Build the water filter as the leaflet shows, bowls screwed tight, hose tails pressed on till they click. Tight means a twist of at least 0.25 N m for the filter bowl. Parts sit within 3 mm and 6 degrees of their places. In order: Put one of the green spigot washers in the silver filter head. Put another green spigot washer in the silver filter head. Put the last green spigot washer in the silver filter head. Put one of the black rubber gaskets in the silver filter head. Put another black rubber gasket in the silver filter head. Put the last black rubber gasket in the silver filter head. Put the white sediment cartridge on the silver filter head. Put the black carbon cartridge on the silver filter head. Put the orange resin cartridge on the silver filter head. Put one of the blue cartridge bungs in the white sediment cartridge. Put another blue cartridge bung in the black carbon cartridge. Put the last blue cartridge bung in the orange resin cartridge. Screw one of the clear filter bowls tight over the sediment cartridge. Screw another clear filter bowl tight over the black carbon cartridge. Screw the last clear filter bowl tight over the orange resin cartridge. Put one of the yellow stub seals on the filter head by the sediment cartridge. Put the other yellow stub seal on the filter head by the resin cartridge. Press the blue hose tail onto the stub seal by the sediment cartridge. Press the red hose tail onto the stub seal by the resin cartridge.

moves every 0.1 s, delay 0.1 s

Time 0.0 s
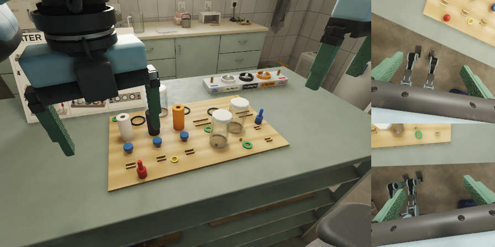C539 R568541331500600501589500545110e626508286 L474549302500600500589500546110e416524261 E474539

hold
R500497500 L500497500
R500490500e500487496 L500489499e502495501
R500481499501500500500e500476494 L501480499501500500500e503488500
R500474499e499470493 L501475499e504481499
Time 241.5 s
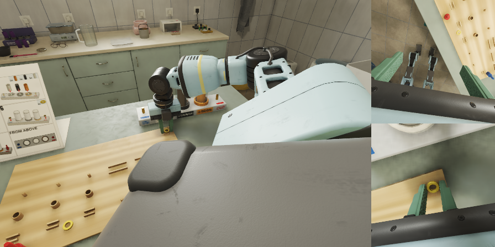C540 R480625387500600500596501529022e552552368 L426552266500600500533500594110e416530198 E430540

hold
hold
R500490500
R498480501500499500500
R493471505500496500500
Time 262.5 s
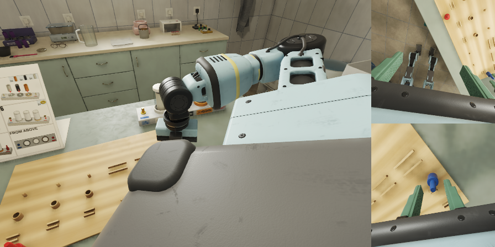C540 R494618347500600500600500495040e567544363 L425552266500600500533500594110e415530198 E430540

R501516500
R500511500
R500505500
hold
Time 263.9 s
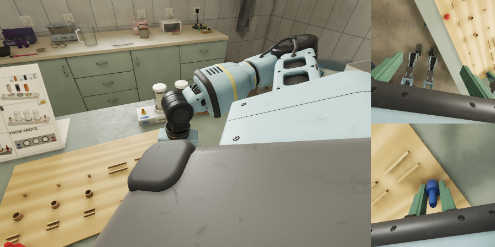C540 R494622347500600500600500495023e567544363 L425552266500600500533500594110e416530198 E430540

R486475520500493500500
R483481524499488499500
R482487526499484499500
R483491526500483500500
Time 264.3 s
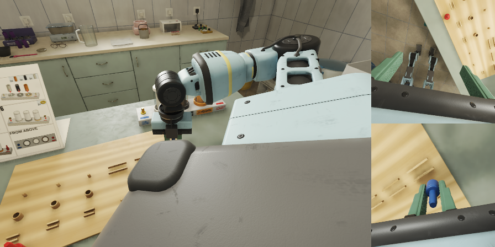C540 R488612355500600499600500509023e563546365 L425552266500600500533500594110e415530198 E430540

R483493525501483500500
R483494525501483500500
R483494525500483500500
R483495525500483500500
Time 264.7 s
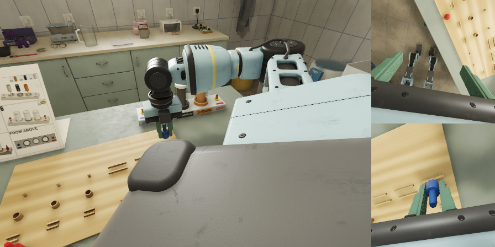C540 R481609367500600500594500535023e556549368 L425552266500600500533500594110e415530198 E430540

R483496525500482500500
R484496525500482500500
R484497525500483500500
R483497525500483500500
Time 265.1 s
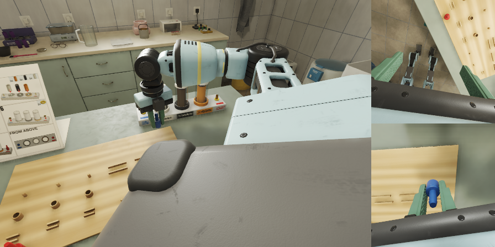C540 R473607378500600499581500559023e548552369 L425552266500600500533500594110e415530198 E430540

R483497525500483500500
R483498525501482501500
R483498525501482501500
R483498524500483500500
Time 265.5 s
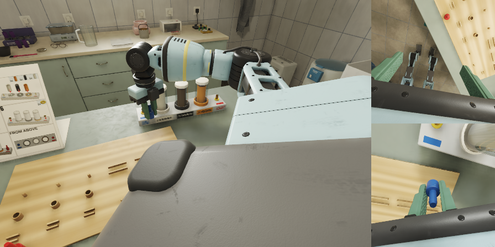C540 R465606389500600500562500578023e538555370 L425552266500600500533500594110e416530198 E430540

R483499524500483500500
R483500525501483500500e476501500
R483501525501483500500
R483501526500483500500
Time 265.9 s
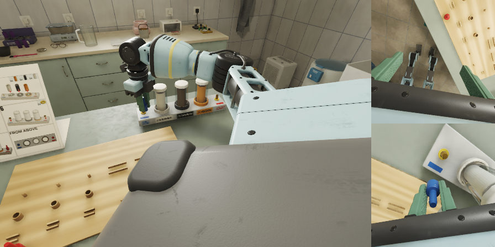C540 R458605400500600500539500592023e527556370 L426552266500600500533500594110e416530198 E430540

R483503526500486500500
R487506520501492500500
R492509512501496500500
R497506505
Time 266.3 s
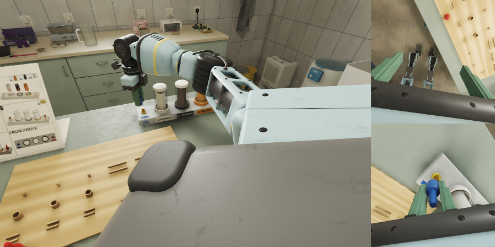C540 R451607410501600500523500597023e515557368 L426551266500600500533500594110e416530198 E430540

R499502501
hold
hold
R506502498
